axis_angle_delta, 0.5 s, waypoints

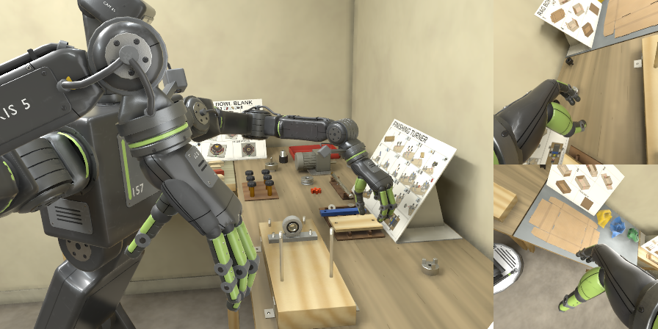R 384 -309 1169, -34 -10 -94, 90 27 -35, 96, tips 15 -12 123, 21 106 124, 4 106 125, -13 107 122, -28 104 102. L 464 397 950, 0 2 -100, -93 37 0, 40, tips 15 -19 124, 24 -75 126, 7 -74 125, -10 -40 66, -22 -39 59. Base. Camera 629 -646 1407, -42 86 -29, 90 43 -5

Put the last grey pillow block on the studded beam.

right position: 0.0 -0.3 -0.1; rotation: 1.00 0.05 0.05 0.2; thumb: 0.0 0.0 0.0; index: 0.0 0.0 0.0; middle: 0.0 0.0 0.0; ring: 0.0 0.0 0.0; little: 0.0 0.0 0.0
left position: 0.0 -0.3 0.1; rotation: 0.86 -0.30 -0.41 0.2; gripper: 4.0; thumb: 0.0 0.0 0.0; middle: 0.0 -0.1 0.0; ring: 0.0 0.0 0.0; little: 0.0 0.0 -0.1
base: 0.1 1.8 1.2
